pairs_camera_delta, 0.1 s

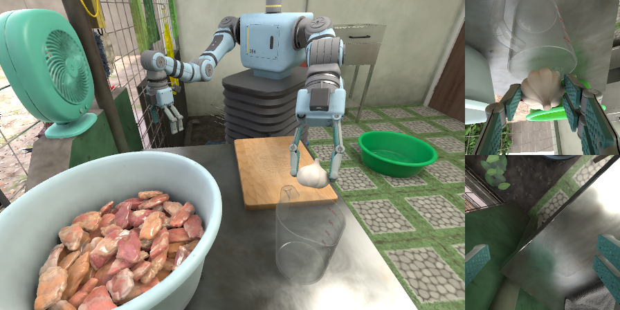R -244 -103 878, 3 84 54, 76 33 -56, 120. L 147 25 429, -17 97 -19, 93 9 -36, 53. Camera 463, -3 -84 -54

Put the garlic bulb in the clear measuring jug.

R: position x=+0 y=+0 z=+1 | L: position x=-2 y=+13 z=+1 rotation rx=+0.4 ry=-0.1 rz=+0.2 grip=-10
